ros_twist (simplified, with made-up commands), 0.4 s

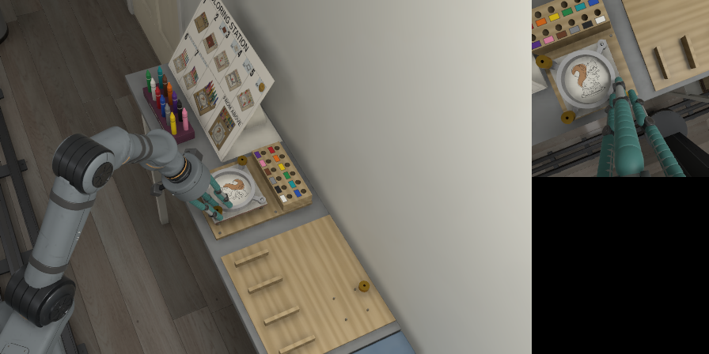R 604 285 929, 45 -10 -89, 33 -90 27, 30. Base. Camera 287 -559 2295, 27 52 -81, 91 -41 4

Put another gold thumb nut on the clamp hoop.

twist: {linear: {x: -0.002, y: 0.002, z: -0.014}, angular: {x: -0.01, y: 0.01, z: 0.00}}
gripper: {position: 0.024}
cmd_vel: {linear: {x: 0.000, y: 0.000}, angular: {z: 0.000}}
